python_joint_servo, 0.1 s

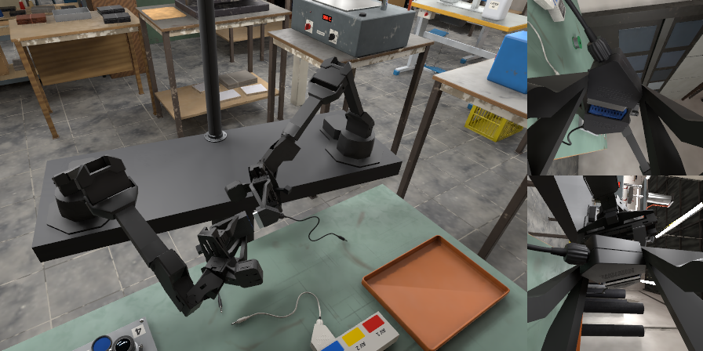R joints 24 56 55 85 111 -42, 429 -98 125, -71 70 4, -22 -28 93, 50. L joints 68 35 93 -125 60 29, 418 -31 141, 92 -38 8, -21 -30 93, 46. Camera 965 -256 718, -73 29 -62, 35 94 2
right.servo_j([0.419, 0.969, 0.958, 1.477, 1.932, -0.729])
right.gripper.move(0.050)
left.servo_j([1.188, 0.613, 1.630, -2.182, 1.050, 0.508])
left.gripper.move(0.046)

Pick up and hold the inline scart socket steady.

right.gripper.move(0.040)
left.gripper.move(0.036)
